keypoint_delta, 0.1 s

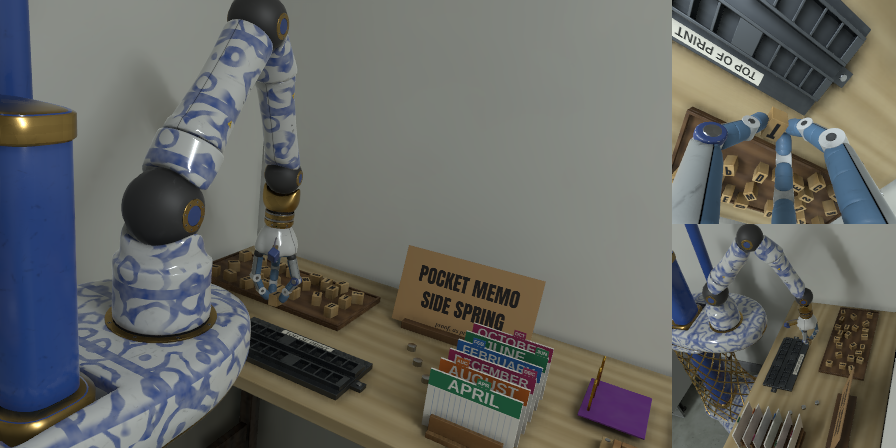R -80 533 1171, -2 100 -1, -87 -1 49, 16, tips 0 -27 147, 9 5 147, -9 5 147. Base. Camera 611, 3 30 95, 99 -10 0

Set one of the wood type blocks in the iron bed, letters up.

R526502450491499500518501486t500508497i500495499m500495499 B500500500
